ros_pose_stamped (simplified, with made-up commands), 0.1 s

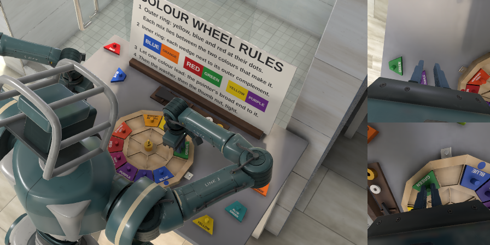R 391 -108 42, 5 -7 -100, -100 -5 -5, 12. L 335 268 60, 0 0 -100, 17 -99 0, 27. Base. Camera -296 -528 1401, 47 28 -83, 56 -83 4
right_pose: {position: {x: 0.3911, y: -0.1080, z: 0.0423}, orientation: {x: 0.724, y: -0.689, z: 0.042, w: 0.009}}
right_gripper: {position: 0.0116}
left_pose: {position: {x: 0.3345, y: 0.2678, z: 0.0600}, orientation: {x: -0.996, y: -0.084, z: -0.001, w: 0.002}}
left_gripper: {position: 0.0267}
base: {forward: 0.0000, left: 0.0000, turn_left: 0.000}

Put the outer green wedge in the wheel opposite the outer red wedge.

right_pose: {position: {x: 0.3888, y: -0.1045, z: 0.0409}, orientation: {x: 0.724, y: -0.689, z: 0.037, w: 0.006}}
right_gripper: {position: 0.0077}
left_pose: {position: {x: 0.3345, y: 0.2678, z: 0.0600}, orientation: {x: -0.996, y: -0.084, z: 0.000, w: 0.002}}
base: {forward: -0.0001, left: 0.0000, turn_left: 0.000}
